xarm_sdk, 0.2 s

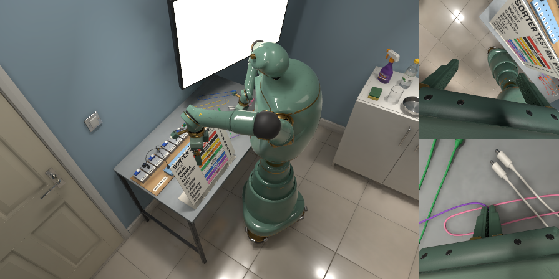R 207 -393 22, 28 -18 -94, -51 -86 1, 2. L 378 288 500, 0 0 -100, 0 -100 0, 110. Base. Camera 222 1044 1487, 9 -64 -77, -100 -3 -10
right.set_servo_cartesian([207.0, -393.2, 22.3, 179.4, -19.3, -30.5])
right.set_gripper_position(18)
left.set_servo_cartesian([378.3, 287.5, 499.6, -180.0, 0.1, 0.0])
left.set_gripper_position(850)
base.move(0.0, 0.0, 0.0)

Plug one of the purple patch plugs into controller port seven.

right.set_gripper_position(0)
left.set_servo_cartesian([378.5, 287.5, 499.5, -180.0, 0.2, 0.0])
